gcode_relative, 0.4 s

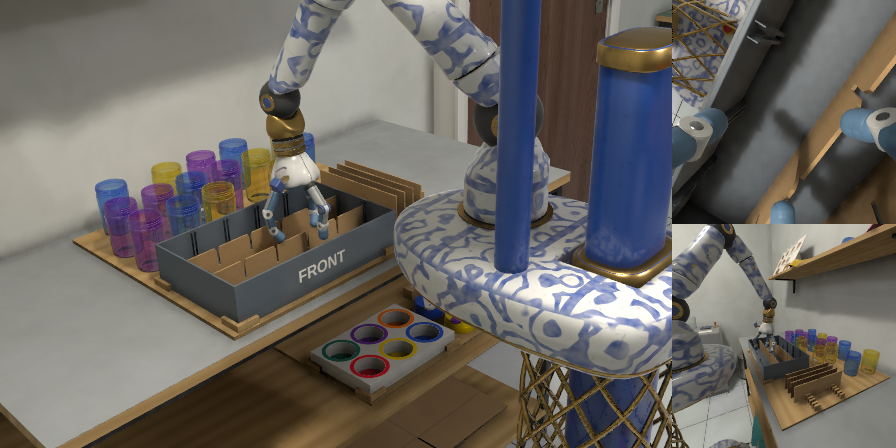R 394 162 102, -17 0 -99, 99 0 -17, 80, tips 0 -48 147, 41 24 146, -42 23 146. Base. Camera -712 1104 803, 66 -61 -43, -70 -72 -5

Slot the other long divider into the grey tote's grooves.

G91 G1 X3.5 Y-11.0 Z12.1 A-0.2 B-0.3 C2.9 S73.3
M100 (thumb) 0.0 5.8 -0.5
M100 (index) -4.9 -3.6 0.3
M100 (middle) 5.8 -2.4 -0.1
